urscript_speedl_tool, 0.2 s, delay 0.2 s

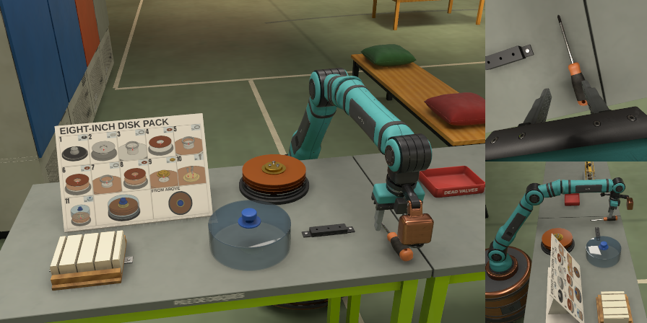R 349 736 1028, -2 98 17, 100 1 7, 56. Base. Camera 814, -2 47 88, 100 3 0

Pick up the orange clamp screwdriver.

speedl(in_tool([-0.025, 0.013, 0.017, 0.01, -0.03, -0.06]), a=5)
rq_move(125)
set_base([0.000, 0.000, 0.00])
